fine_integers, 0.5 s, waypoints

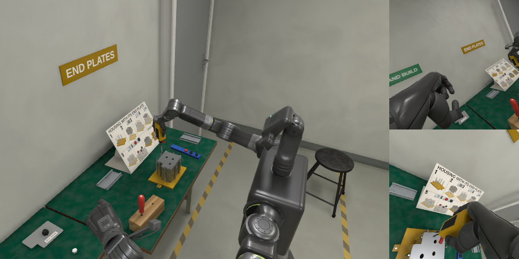R 627 -327 302, -4 -4 -100, 92 -40 -2, 35, tips 16 22 124, 21 73 126, 4 73 126, -13 68 121, -28 68 109. L 450 341 447, 44 -49 -75, -74 27 -61, 7, tips 18 -31 106, 18 -63 108, 6 -44 74, -10 -40 66, -21 -39 60. Base. Camera 39 782 1138, 28 -79 -54, -93 -37 7
62688,-32698,30247,26116,17164,-899,3546,1635,2227,12407,2100,7259,12561,435,7287,12554,-1295,6776,12118,-2780,6815,10944,45016,34143,44675,-14989,24035,-10510,708,1769,-3123,10603,1763,-6303,10831,632,-4359,7421,-963,-4043,6623,-2120,-3916,5956,0,0,0

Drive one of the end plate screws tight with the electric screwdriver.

63056,-40161,28611,27163,15729,5,2102,1635,6326,10607,1986,4686,11739,474,5850,12107,-1232,6301,11979,-2771,6800,10942,44990,34066,44698,-14992,24033,-10523,708,1768,-3119,10596,1784,-6199,10813,626,-4401,7404,-970,-3982,6556,-2099,-3912,5951,4,-7,-2
